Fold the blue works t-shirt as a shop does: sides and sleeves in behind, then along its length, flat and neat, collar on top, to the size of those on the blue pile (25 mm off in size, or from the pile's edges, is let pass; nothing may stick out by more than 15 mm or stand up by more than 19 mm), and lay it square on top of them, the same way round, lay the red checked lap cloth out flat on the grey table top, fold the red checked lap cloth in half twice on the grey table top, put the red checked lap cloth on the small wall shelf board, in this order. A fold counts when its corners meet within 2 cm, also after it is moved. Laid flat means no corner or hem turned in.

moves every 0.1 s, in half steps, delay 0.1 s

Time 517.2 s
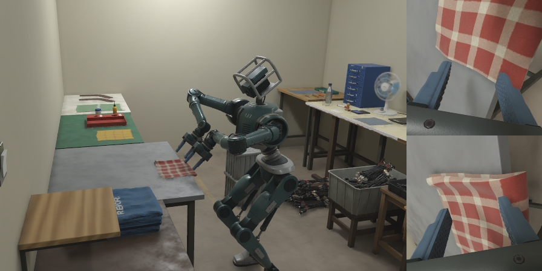C518 R467704793437575479571567523058e483631869 L482704746435573479569569522059e540653687

R538500512496500512505 L542498513496500517500
R526510509497502510500 L526508509495500514500
R510522503497502508503 L511522505497500510505
R503530500498500506500 L503528502497500510500
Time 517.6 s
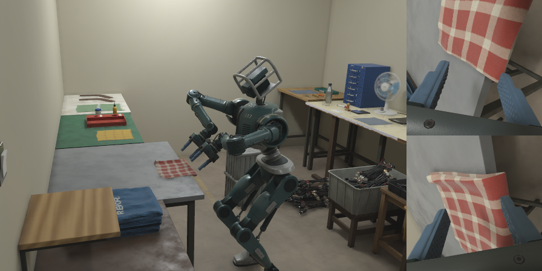C518 R474705795430568478565573521066e483633867 L489705749427564477561577519064e538654689

R502530501498500506503 L504528501496500509500
R503528502497500508500 L504526501496500509500
R503528502497500508503 L503526502497500510505
R504528501497500508500 L504528501497500510500
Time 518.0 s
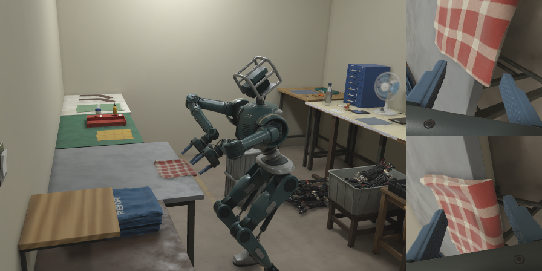C518 R475712795427564476561577519072e481639864 L490711749422558475555582517069e537660690

R502526501498500506500e496520482 L503526500497500510497
R491518496498500506500 L491516499496500509500
R479508492499500504496 L479506495497500508496
R471502492500500503500 L473502490498500506500
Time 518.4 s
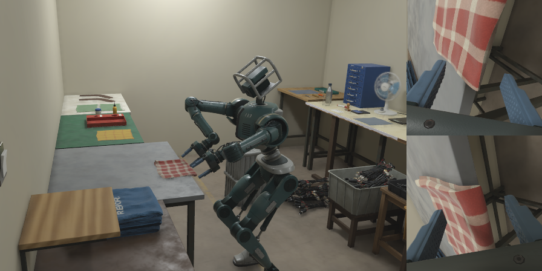C518 R474716794424560475557580518072e480643861 L489716749418551474548586515065e536664692

R471500492499500504500 L473500490498500506497
R473502490 L471500492498500506500
R476502493499500502491 L473502493498500506493e496494502
R486496495 L485498494
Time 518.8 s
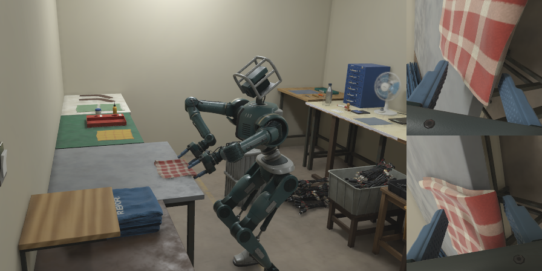C518 R467717792423558475555581518064e480644861 L483716747416547473545588514058e537664692

R497492500499500502492 L498494499499500502493
R504490501 L504492501
R504492501500498500492 L502492501500500500493
R504492501 L502492501
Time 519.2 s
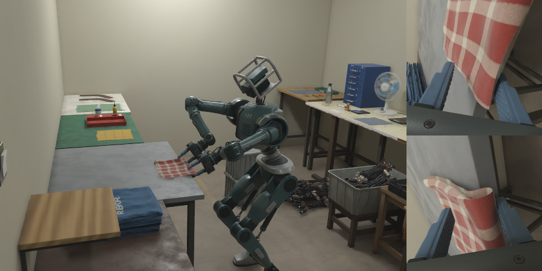C518 R467715792422557475555582517047e480643861 L482715746415545473543589513044e536663692

R504492501500500500493 L502492501500500500493
R504490501 L503492500
R503490502 L503492500
hold
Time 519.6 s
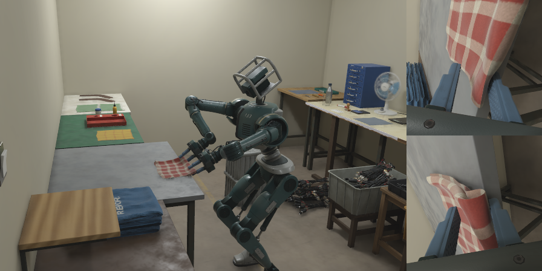C518 R468713793422557474555582518036e480641862 L483713746415545473543589513034e536662692

hold
hold
L502502501500500500493
L502504501500500500486
L504506501
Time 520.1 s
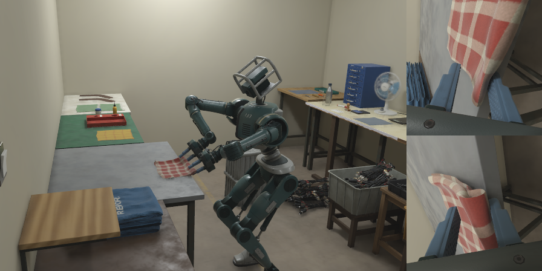C518 R468713793422557474555582518036e480641862 L483713747415545472543589513033e536662692

R500498500 L504506501500500500490
L503506502
L502506501500500500495
L503506500
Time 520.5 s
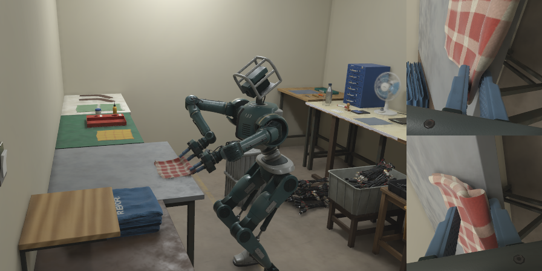C518 R468712793422557474555582518036e480641862 L484714747415545473543589513013e536663692

L504506501
R500498500
hold
hold
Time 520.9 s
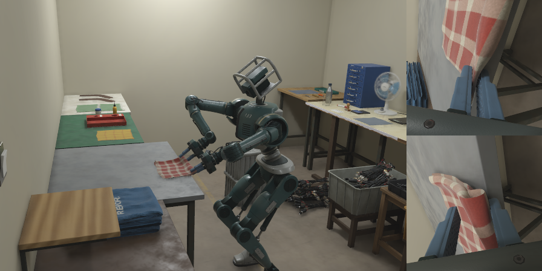C518 R468712793422557474555582518036e480641862 L484715747415545472543589513007e536664692

L500500500500500500495
hold
hold
hold
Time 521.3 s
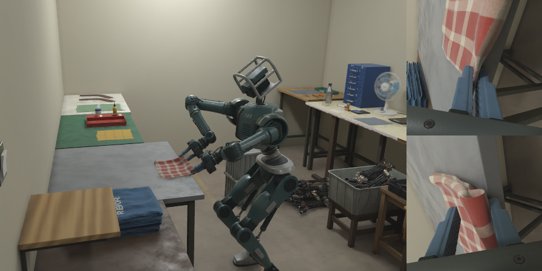C518 R468712793422557474555582518036e480641862 L484715747415545472543589513005e536664692

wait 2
R500498500
R498494499 L500494500
R498490499500502503497 L498490499
R498488499500502503497 L498488499
R498488499 L498488499
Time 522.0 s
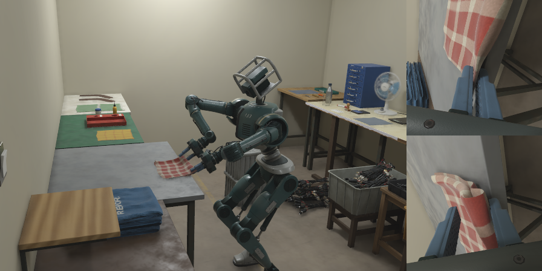C518 R467711793422557475554582517036e481640862 L484714747415545473543589513005e536663692

R498488499499498502500e503486500 L496486499
R498488499 L496486499
R498488499499500502500 L498488499
R500488500 L498488499
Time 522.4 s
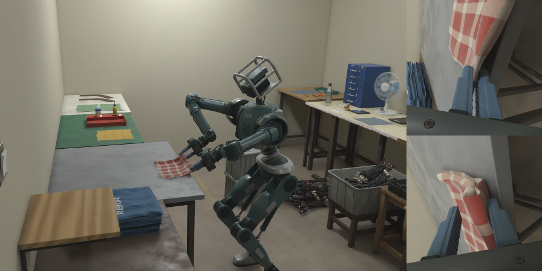C518 R467708792421556474553583517033e481638862 L483711747415545472543589514005e536662692

R498488499500500503500 L498488499
R498488499 L497488500
R498494499499500502500
R499498502
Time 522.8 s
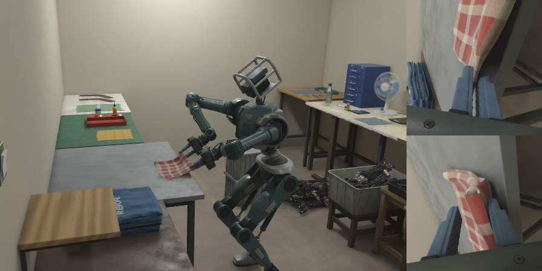C518 R467706792420555474552584517033e481637863 L483709747415545473543589513005e537660691

L500500500
R500500500
hold
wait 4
R501502498500500500494
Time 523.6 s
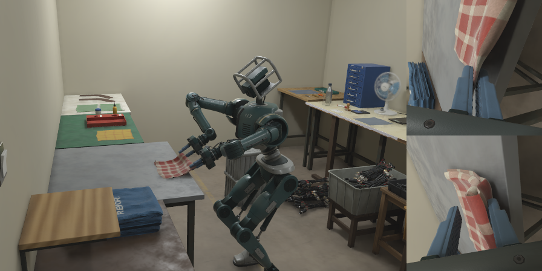C518 R467706792420554474552584517033e481637863 L483708747415545473543589513005e537660691

R503506500500500500489
R504506501
R503504502500500500494
R502504501
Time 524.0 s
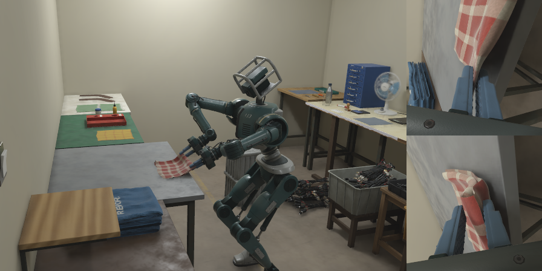C518 R467707792420554474552584517018e481638862 L483708747415545473543589514005e537660691

R502506501500500500494
R504506501
R504506501500500500497
R504506501
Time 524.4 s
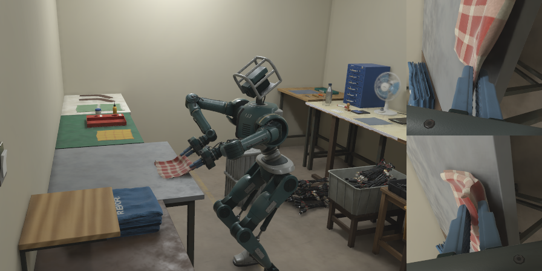C518 R468707793420554474552584517011e481638862 L483708747415545473543589514005e537660691

R504506501
hold
R500500500500500500497
hold
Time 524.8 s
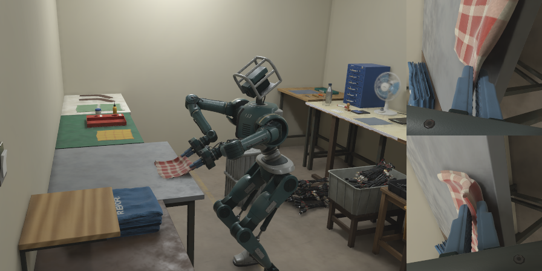C518 R469709793420554474552584517008e481639862 L483708747415545473543589514005e537660691

hold
hold
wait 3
R496492499 L497492498e500486497
R492482497 L492482497501500498500
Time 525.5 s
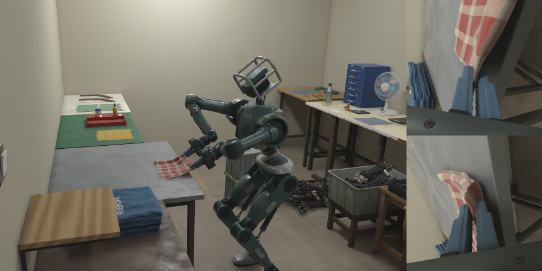C518 R469708793420554474552584517007e481639862 L483708747415545473543589514005e537660691

R488470496 L488470496502500497500
R483462496 L483462496502498497500
R481456496 L482458494501498496500
R480456493 L483456493501500496500
